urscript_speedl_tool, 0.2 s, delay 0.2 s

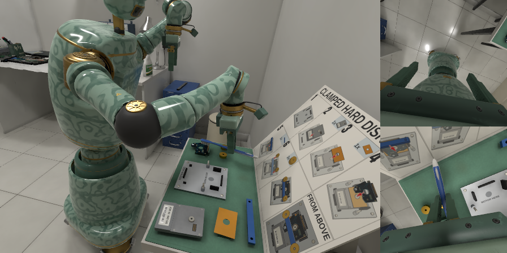R 157 345 523, 14 99 -6, -39 0 -92, 11. L -63 171 878, 0 100 0, -5 0 -100, 110. Base. Camera 397, 3 47 88, 100 -7 0

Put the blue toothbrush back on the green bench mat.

speedl(in_tool([0.063, 0.024, 0.007, -0.27, 0.05, 1.64]), a=5) # right
rq_move(255) # right
speedl(in_tool([0.000, 0.000, 0.000, 0.00, 0.00, 0.00]), a=5) # left
rq_move(0) # left
set_base([0.000, 0.000, 0.00])
